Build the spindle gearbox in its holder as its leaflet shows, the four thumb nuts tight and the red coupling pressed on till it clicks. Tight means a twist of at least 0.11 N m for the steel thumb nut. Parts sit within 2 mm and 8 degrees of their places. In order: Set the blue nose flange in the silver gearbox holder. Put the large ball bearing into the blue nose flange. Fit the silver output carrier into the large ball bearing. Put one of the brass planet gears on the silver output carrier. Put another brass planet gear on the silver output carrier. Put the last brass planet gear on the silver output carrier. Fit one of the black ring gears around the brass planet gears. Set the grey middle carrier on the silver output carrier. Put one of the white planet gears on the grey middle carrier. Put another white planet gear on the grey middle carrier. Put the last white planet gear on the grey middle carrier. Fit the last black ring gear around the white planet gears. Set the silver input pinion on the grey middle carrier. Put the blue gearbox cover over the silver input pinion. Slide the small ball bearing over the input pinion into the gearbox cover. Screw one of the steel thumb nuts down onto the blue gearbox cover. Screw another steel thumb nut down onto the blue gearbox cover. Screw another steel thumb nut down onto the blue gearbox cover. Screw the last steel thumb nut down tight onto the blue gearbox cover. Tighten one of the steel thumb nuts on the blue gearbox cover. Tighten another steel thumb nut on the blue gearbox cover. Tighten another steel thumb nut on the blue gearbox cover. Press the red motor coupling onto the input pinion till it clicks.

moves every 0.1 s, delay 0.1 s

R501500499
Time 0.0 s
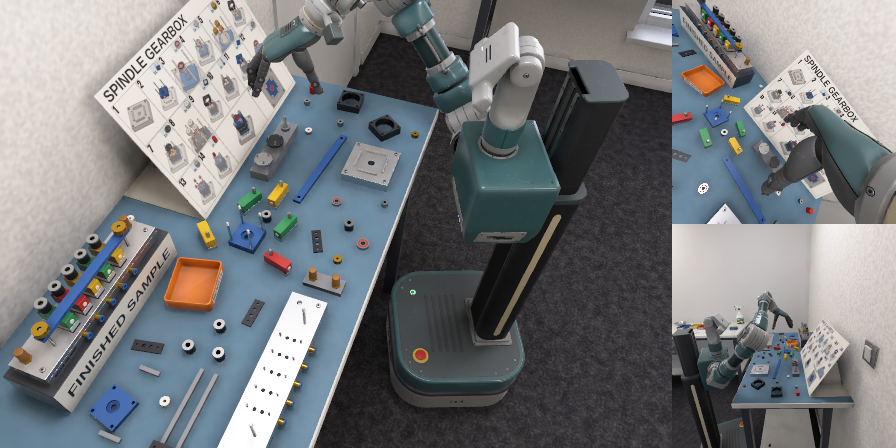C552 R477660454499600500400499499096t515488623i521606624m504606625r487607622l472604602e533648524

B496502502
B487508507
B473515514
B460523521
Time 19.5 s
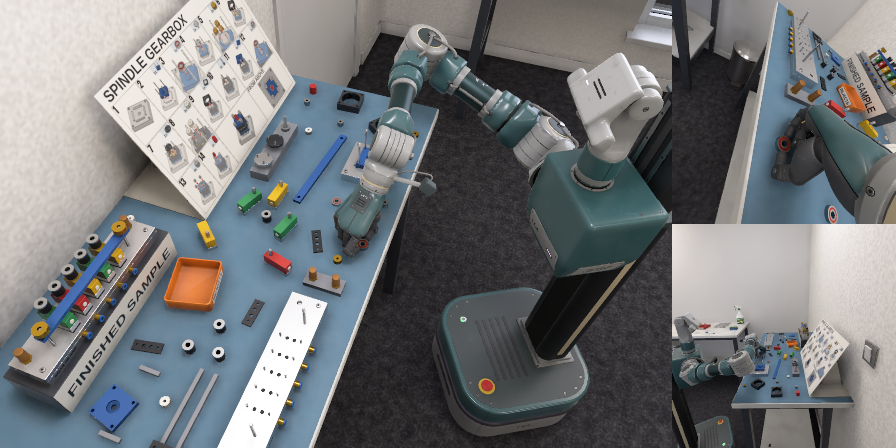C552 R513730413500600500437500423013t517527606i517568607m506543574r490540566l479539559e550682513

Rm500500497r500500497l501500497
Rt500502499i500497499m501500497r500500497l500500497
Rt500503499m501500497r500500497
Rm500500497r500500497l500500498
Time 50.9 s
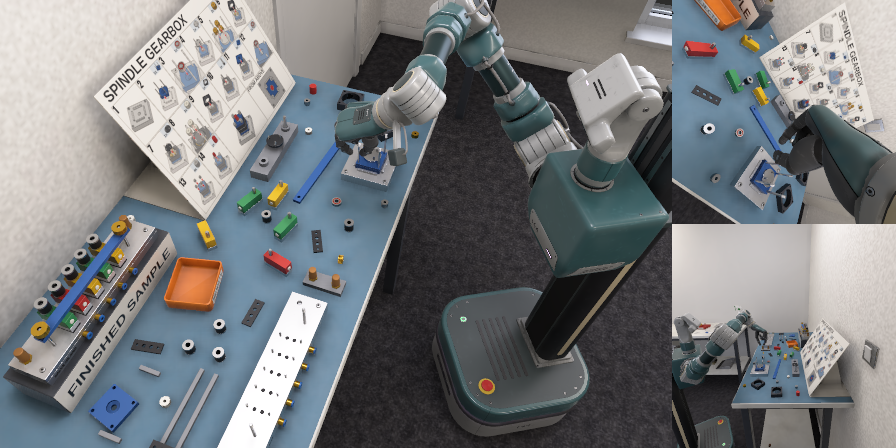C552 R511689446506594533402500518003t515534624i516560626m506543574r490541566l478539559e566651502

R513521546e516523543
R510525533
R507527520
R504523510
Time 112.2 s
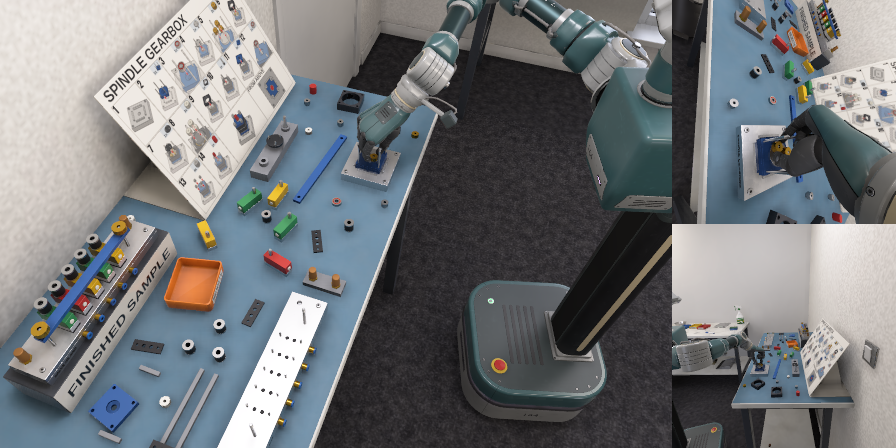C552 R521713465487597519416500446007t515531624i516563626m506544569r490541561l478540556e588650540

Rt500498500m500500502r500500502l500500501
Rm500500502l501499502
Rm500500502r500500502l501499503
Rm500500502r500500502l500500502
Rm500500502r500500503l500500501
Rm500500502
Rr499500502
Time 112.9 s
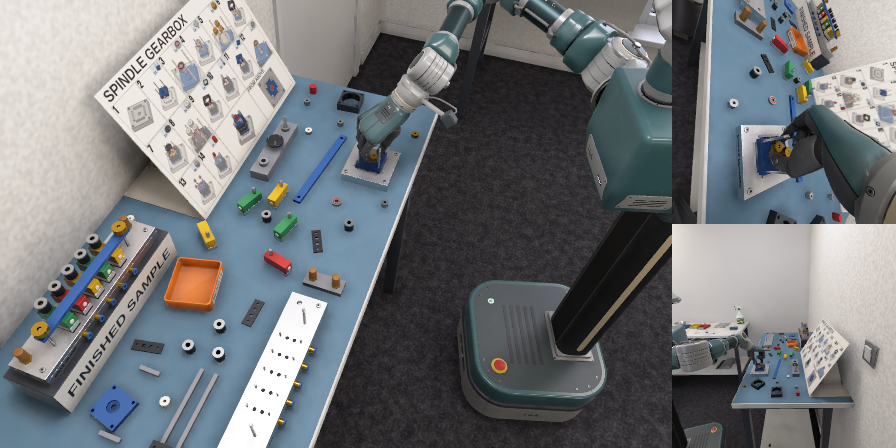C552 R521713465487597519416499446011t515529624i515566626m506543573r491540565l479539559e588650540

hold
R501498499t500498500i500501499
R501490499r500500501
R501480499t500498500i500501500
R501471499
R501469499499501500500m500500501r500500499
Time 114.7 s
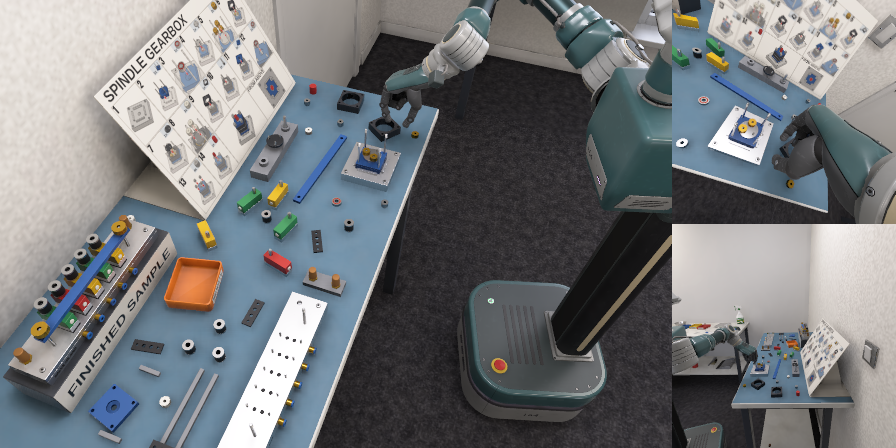C552 R535700479492599488413499549014t515527624i515567626m506543574r490540566l479539559e599645547

R519507515492537508500
R519508515494537510500
R519511514495537510500e490503494
R519513513496535510500e488498490
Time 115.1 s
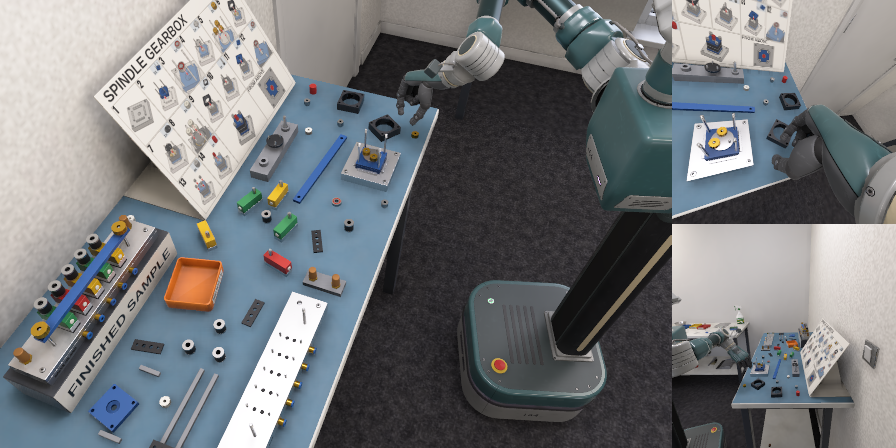C552 R541703486473595484449500586014t515527624i515567626m506543574r490540566l479539559e598647548

R517516511498531510500e486491486
R514518510499528509500e485488484
R511521507500522507500e484495485
R509522505500517505500e485501487
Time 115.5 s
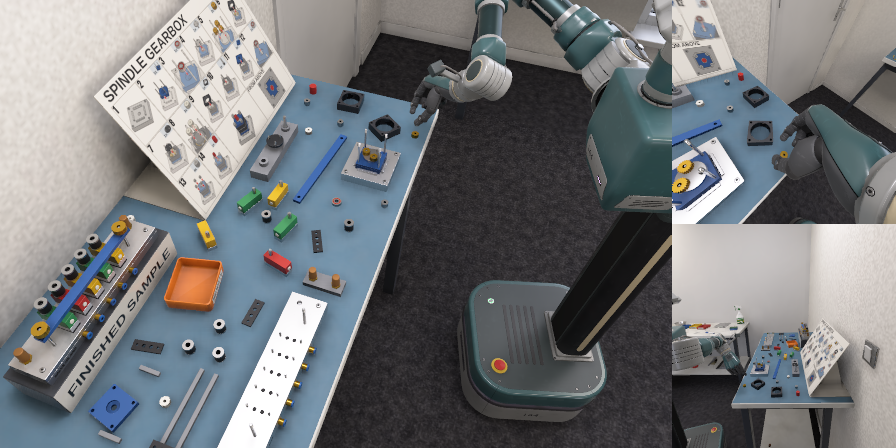C552 R547709491454589496490500599014t515527624i515567626m506543574r490540566l479539559e593645543

R506520503500510502500e489501490
R503514501500505501500e493498493
R502507500
hold
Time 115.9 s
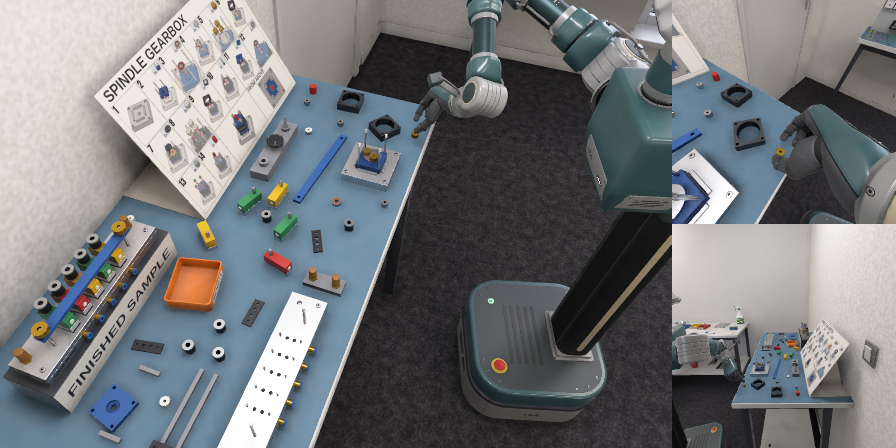C552 R549716493450587503506500600014t515527624i515567626m506543574r490540566l479539559e588644538

R501500499
hold
hold
hold
hold
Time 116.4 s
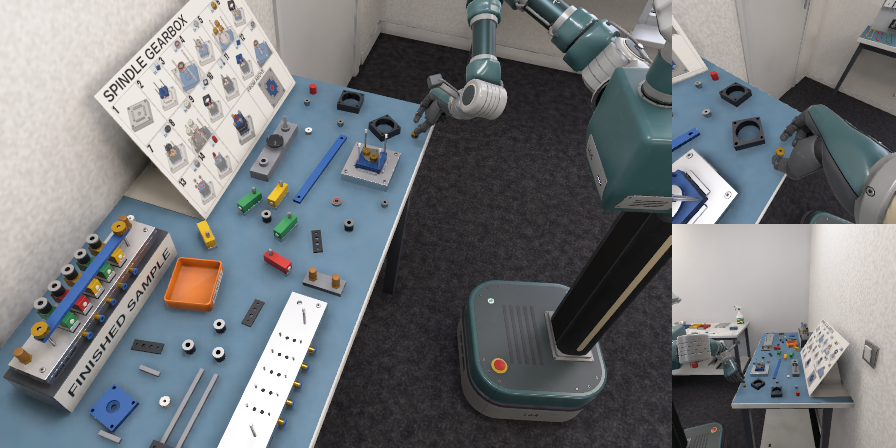C552 R549717493450587503506500600014t515527624i515567626m506543574r490540566l479539559e587644538

R502507502
R503514505
R503518505
R502517502
R501513499
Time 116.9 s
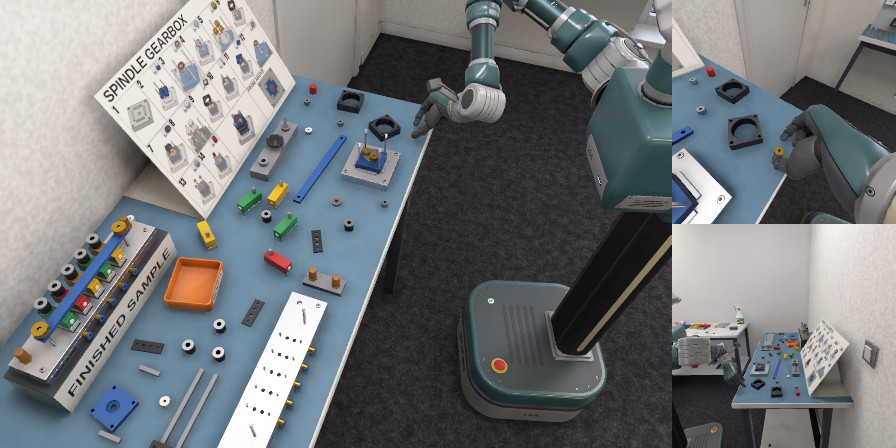C552 R549722495450587503506500600014t515527624i515567626m506543574r490540566l479539559e587647539

R501510498
hold
hold
hold
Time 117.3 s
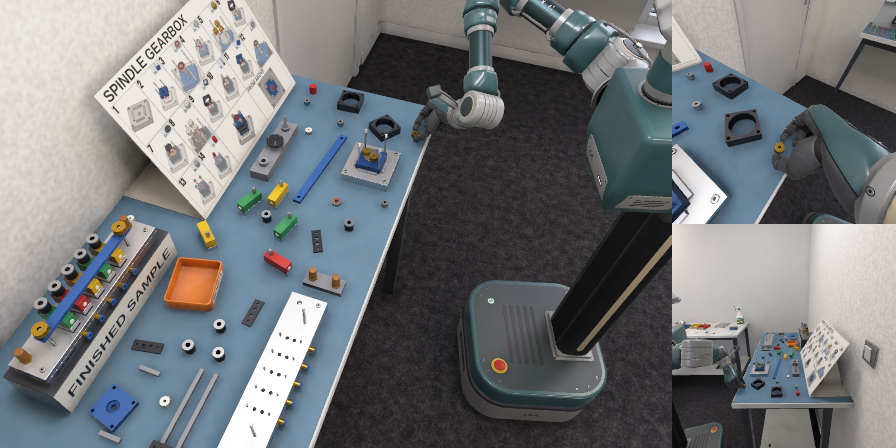C552 R550725495450586503506500600013t515527624i516567626m506543574r490540566l479539559e586649538

R500502499t500499501i499500500
R500500499t500501501i499497500
Rt500504500i500495500
Rt500505500i500494500
Rt500504500i500497500
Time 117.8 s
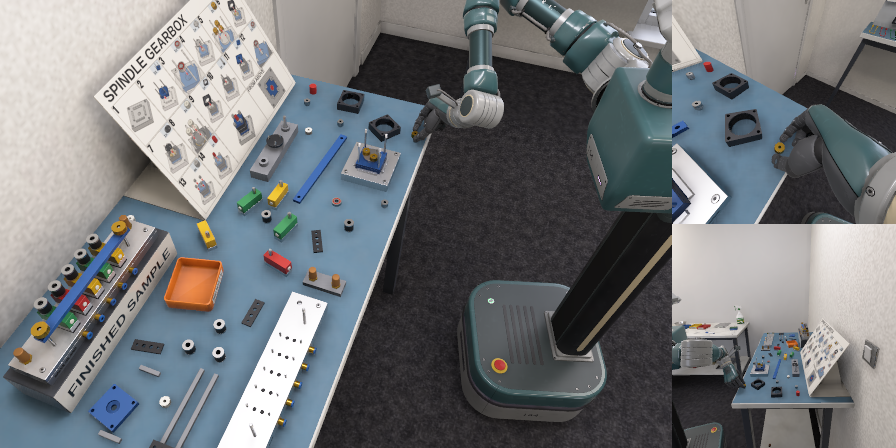C552 R549725495450587503506500600011t515528625i515564626m506543574r490540566l479539559e586649538

Rt500506499i500495499m500500499r500500499
Rt500510498i501492498m500500497r500500497l501500497
Ri501492498
Rt500508498m500500497r500500497
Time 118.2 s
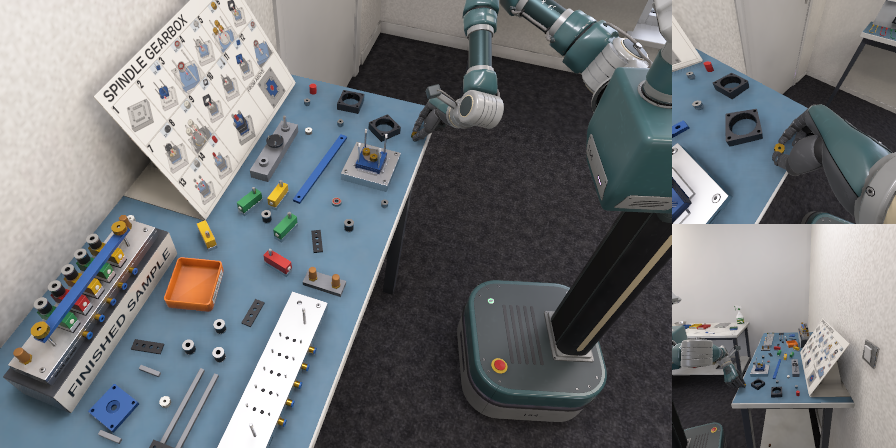C552 R549725495450586503506500600005t516532625i516559625m506543572r490540564l479539557e586649538

Rt500508498m500500497r500500497l500500498
Rm500500497l500500498
Rm500500497r500500497l500501498
Rt500507498i501496499m500500497r500501498
R501495500t500506498i501497499l500501499
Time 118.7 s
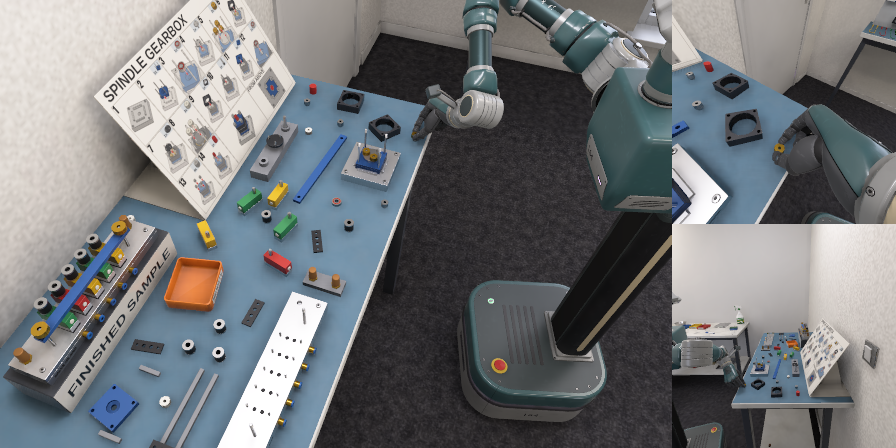C552 R549725495450586503506500600004t516532625i516559625m507544569r490540561l479540554e586649538

R501487500t499505499r500502500
R499475497500499500500t500504499i500497499m500500501l500500501
R496464494500497500500i500495499
R489458487501492500500r500500501e511475500
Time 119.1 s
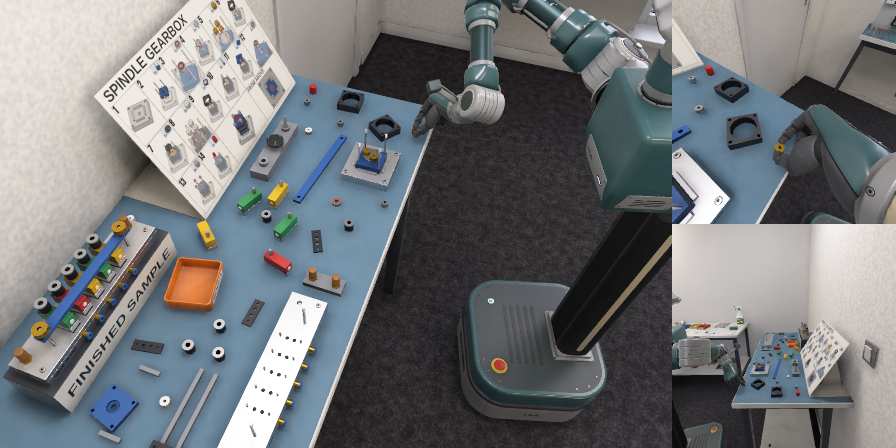C552 R549721495450587503506500600004t515533624i516560625m507544567r490542560l478540554e588647539

R479457479500485500500e510474497
R469462471500479500500
R463471467500476501500
R464480467500475501500t501503499i501497499m500500501
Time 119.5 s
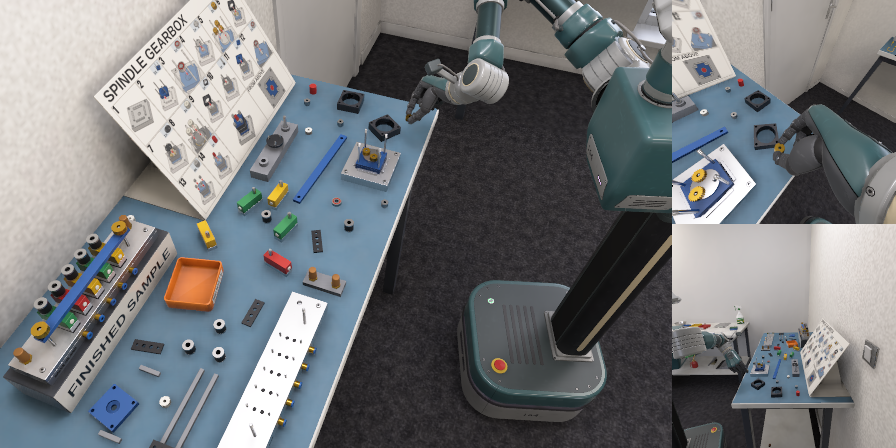C552 R542704488451587494488500599004t515532624i516560626m507544568r490542561l478540555e591637538

R467486469499477501500r500500501l501500501
R472492474499481501500t500502499i500498499m500500502
R477498478500484501500t500504499i500497499r500499502l500499502
R484504484500488501500t500506499i500494498r500499500l500499500
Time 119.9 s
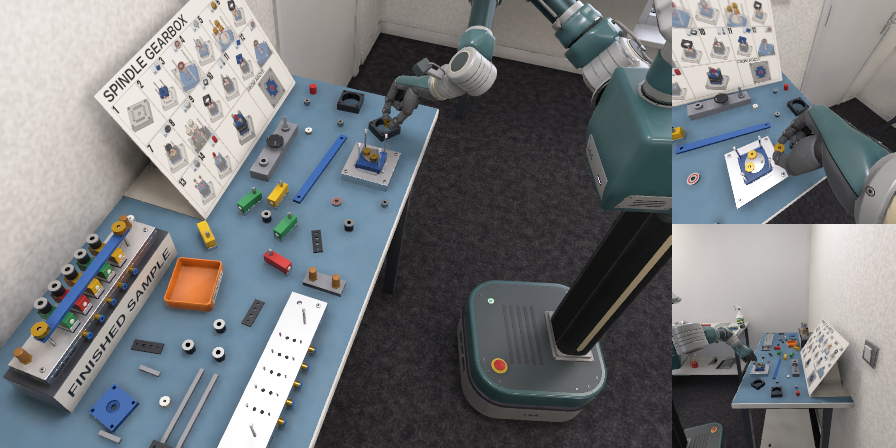C552 R528698475455587480459500591005t516532624i516560625m507544569r490541561l479540555e590636535

R492507491t501507499i501493498m500500498r500500498l500500498
R498507497499498500500m500500497
R500504498t501505499i501495499r500501498
Rt500504499i500496499
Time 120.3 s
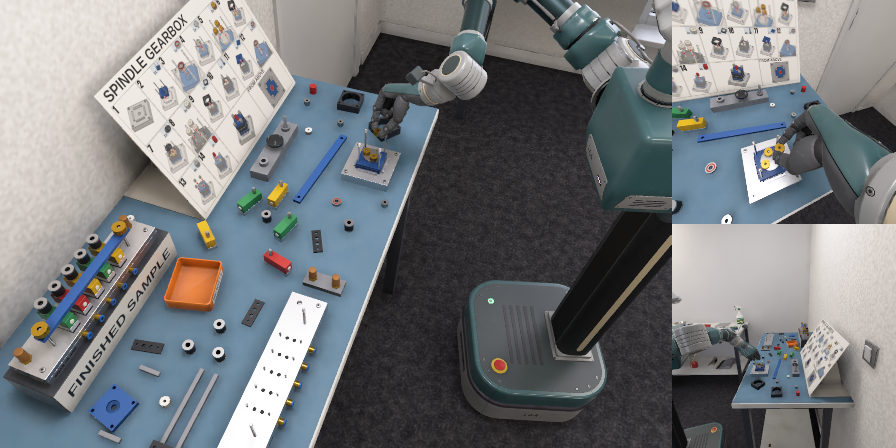C552 R524700471457587475449500586004t516533625i516559625m507544568r490541560l479540554e588637535

hold
Ri500497499m500500501r500500501l500500501
Rt500503499m500500502
Rt500502499i500498499r500499502l500500502
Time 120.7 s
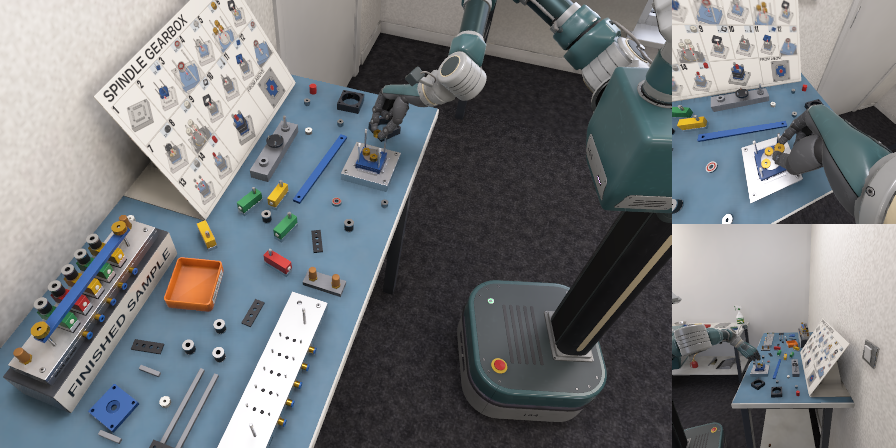C552 R523701471457587474449500586004t516533625i516560625m507544567r490542560l478540554e588638535

Rm499500502
Rr500500502
Rt500505499i500495499r500500501
Rr499500500
R501501499t500504499m500500499r499500499l501500499
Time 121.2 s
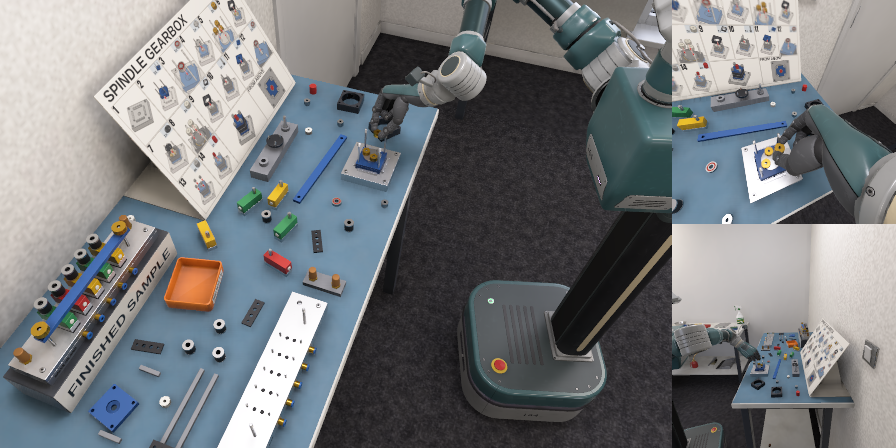C552 R523701471457587474449500586004t516533624i516560625m506544570r490541562l478540556e588638535

R501507499e499500499
R502513499501499500500
R502517498
R502518498
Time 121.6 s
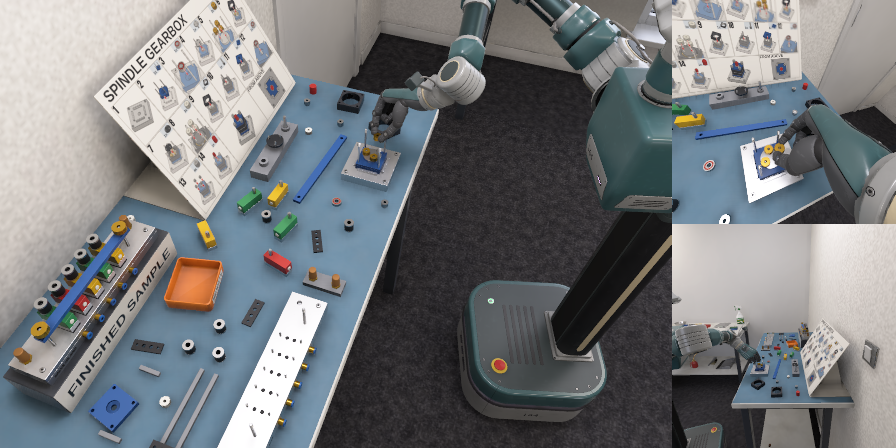C552 R524704471457587475448500586004t515532624i516559625m506544569r490541561l479540555e587638534

R501515499
R501510499
R501505499i501496499
R501502499
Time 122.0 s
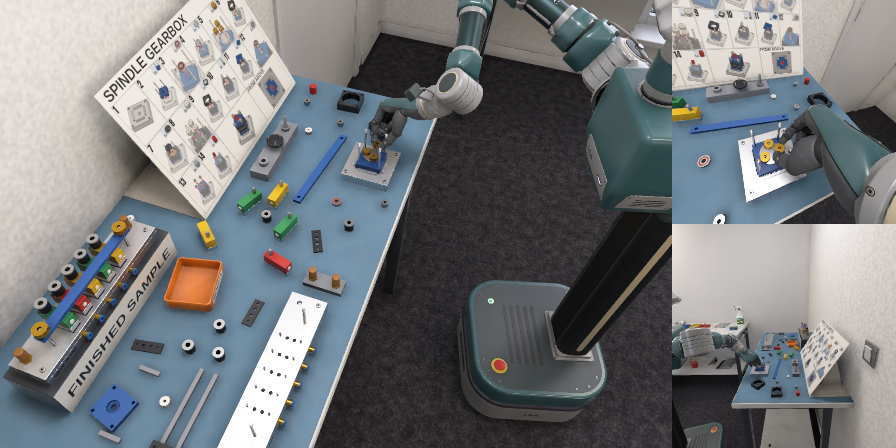C552 R524710471457587475448500586004t515532624i516559625m506544569r490541561l479540555e585641534

hold
Ri500497499
hold
hold
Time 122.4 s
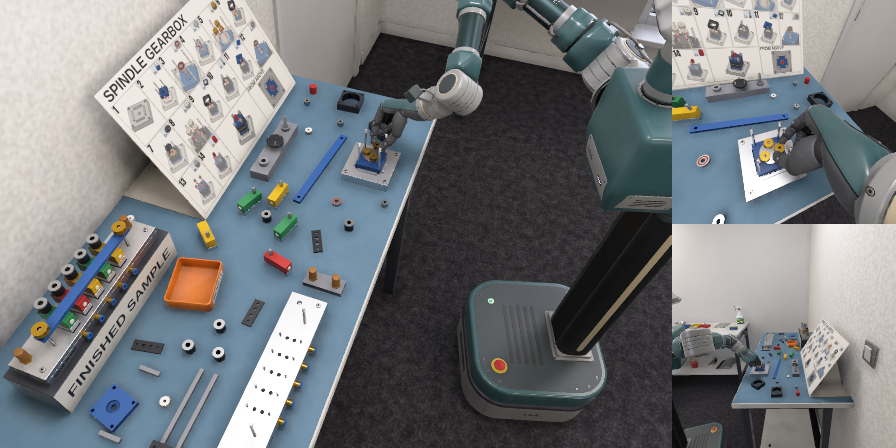C552 R524710471457587475448500586004t515532624i516560626m506544569r490541561l479540555e585641534

Rt501504499i501496498
hold
hold
Ri500496499
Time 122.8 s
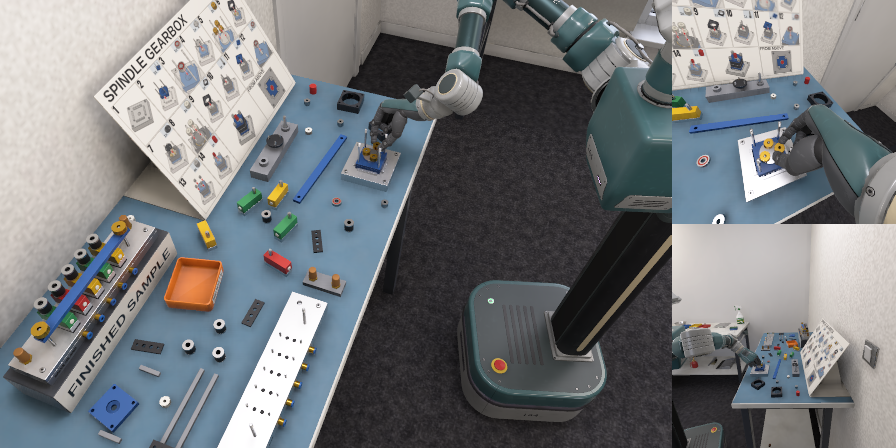C552 R524710471457587475448500586004t516532624i516559625m506544569r490541561l479540555e585641534

hold
R501501499
R501503498
R501505498
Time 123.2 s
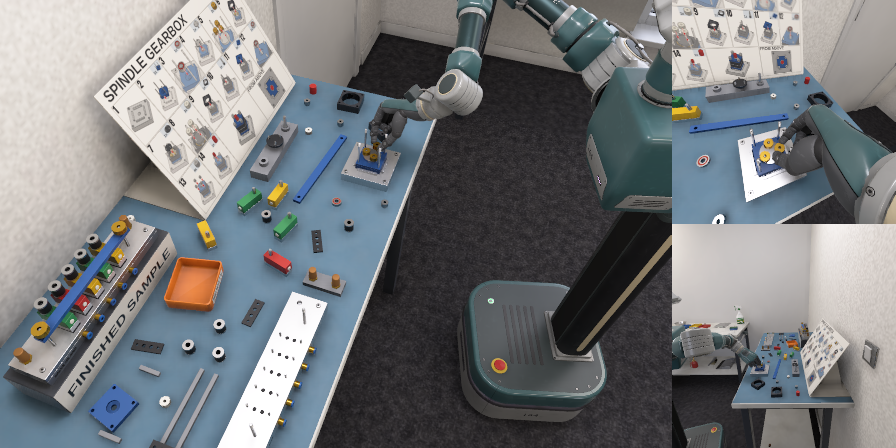C552 R524710471457587475448500586004t516532624i516560625m506544569r490541561l479540555e585641534

R501506498
R501505499
R501503499
hold
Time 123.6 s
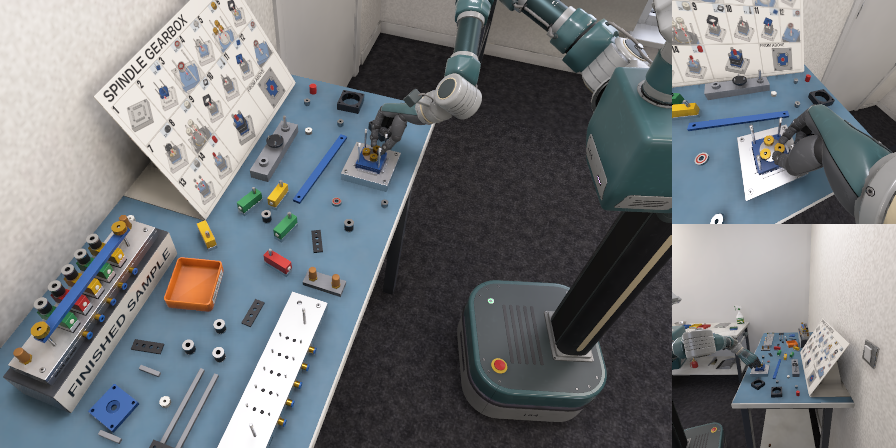C552 R524713470457587475448500586004t516532624i516559625m506544569r490541561l479540555e584642533

hold
hold
hold
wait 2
Rt500502500i500498500
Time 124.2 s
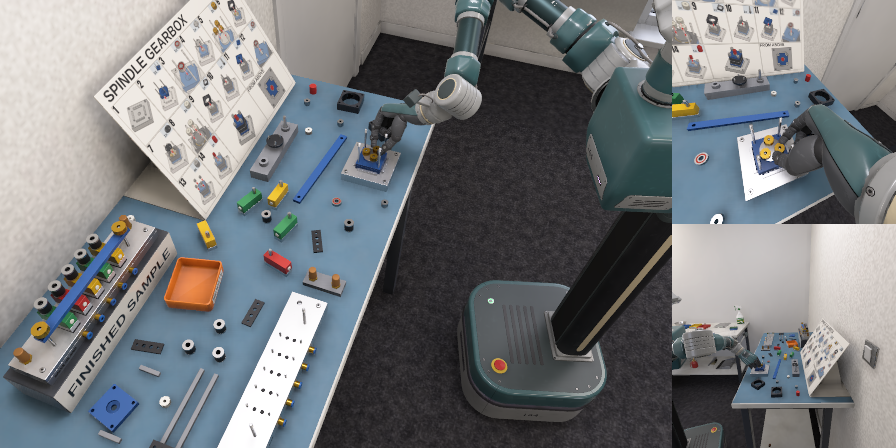C552 R524713470457587475448500586004t516532624i516559625m506544569r490541561l479540555e584643533

Rt501500500i500499500
Rt500499500i500501500
Rt500498500i500502500
Rt500498500i500503500
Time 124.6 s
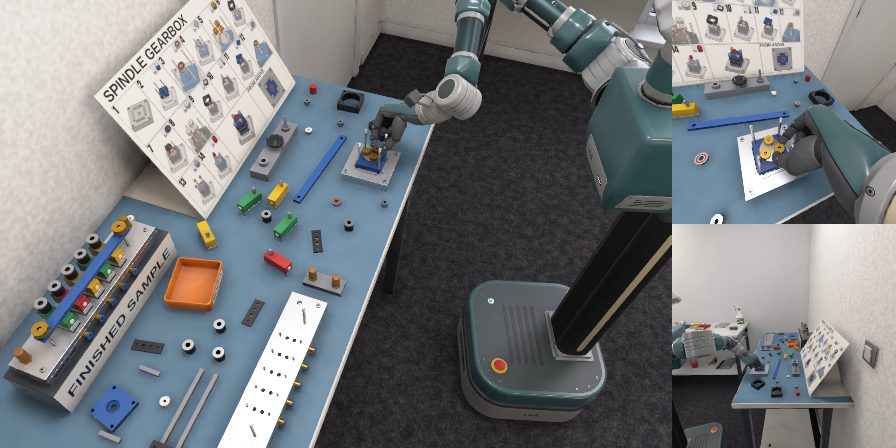C552 R524713470457587475448500586006t516531625i516560625m506544569r490541561l479540555e584643533

Rt500498500
Ri499503500m500500502r500500502l500500502
Rt499499500
Rm500500502r500499503
Ri500501500m500500502r500500502l500500502
Ri500501500m500500502r500500502
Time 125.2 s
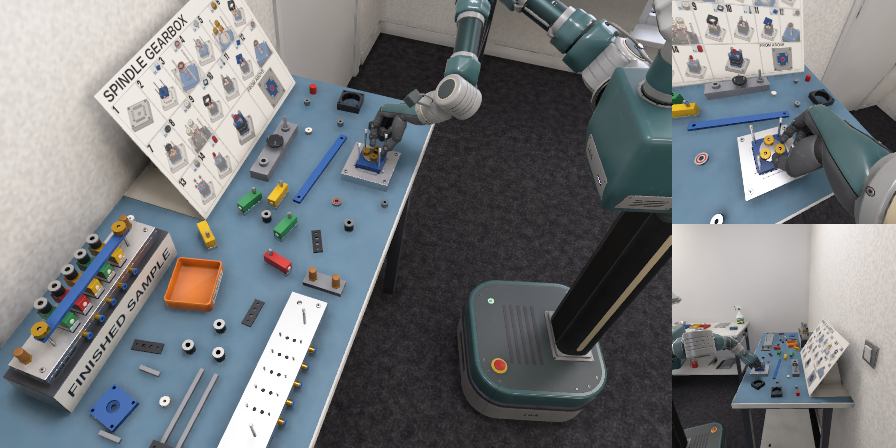C552 R524713470457587475448500586011t515529625i515564625m506544571r490540564l478540557e584643533

Rm500500502
Rm500500502r500500501
Rl501499501
hold
R501498499
R501491499
R501482499
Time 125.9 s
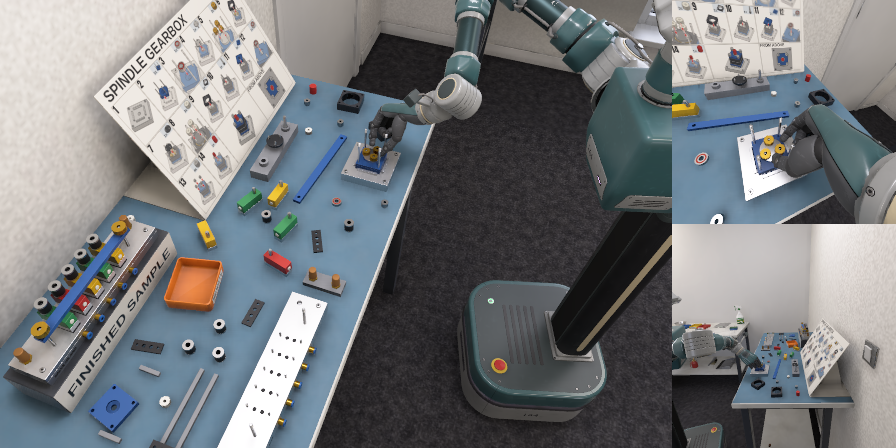C552 R524712470457587475448500586011t515528625i515565625m506543574r490540566l479539560e584643533

R501475499
R501473499
R501475499
R501481499
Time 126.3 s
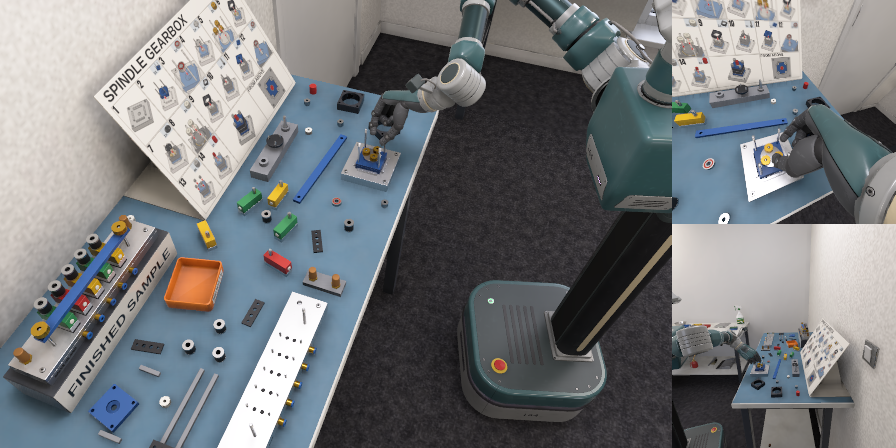C552 R524703470457587474448500586011t515528625i515565625m506543574r490540566l479539560e587639534

R501489499
hold
hold
hold
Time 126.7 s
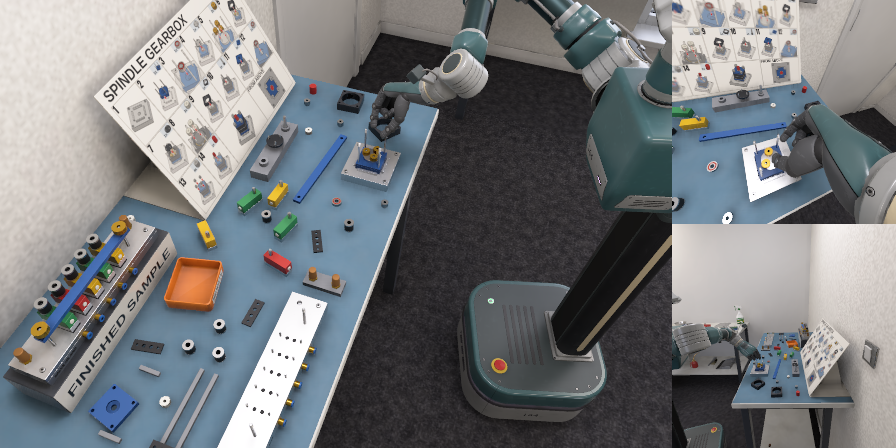C552 R524699471457587475448500586011t515528625i515565625m506543574r490540566l479539560e588637535

Rt500499500i500502500m500500501
Rt499490502i500512502m499500509r500499505l500500501
Rt499476502i501523502m498513534r499501526l501498514
Rt500466499i504529500m498542547r497527550l499510538
Rt501470496i503525497m499555537r498554548l493542546
Ri504517497m500543515r499562525l492562527
